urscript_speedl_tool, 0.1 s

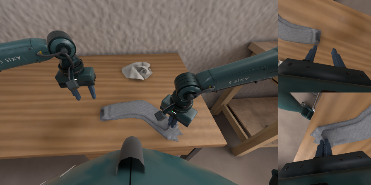R 132 441 241, 0 100 1, -73 0 69, 4. L -210 361 318, 0 100 -1, -99 0 -12, 49. Base. Head -3 47. Camera 1294, 0 73 68, 100 0 0

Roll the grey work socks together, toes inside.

speedl(in_tool([0.013, -0.014, 0.021, 0.00, 0.00, 0.00]), a=5) # right
rq_move(242) # right
speedl(in_tool([0.000, 0.000, 0.000, 0.00, 0.00, 0.00]), a=5) # left
rq_move(143) # left
set_base([0.000, 0.000, 0.00])
set_head([0.00, 0.00])
